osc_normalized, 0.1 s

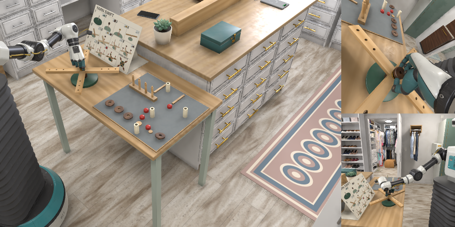R 517 -327 886, 0 -1 -100, -83 -56 1, 19, tips 16 23 106, 17 70 108, 6 45 63, -10 43 55, -22 42 51. Base. Camera -996 -1146 2088, 71 14 -69, 21 -98 2

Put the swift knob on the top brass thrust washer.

[-0.003, -0.004, 0.000, 0.001, 0.002, 0.030, 0.91, -0.003, -0.025, 0.006, -0.003, 0.031, 0.010, 0.000, 0.000, 0.000, 0.000, 0.000, 0.000, 0.000, 0.000, 0.000, 0.000, 0.000, 0.000]
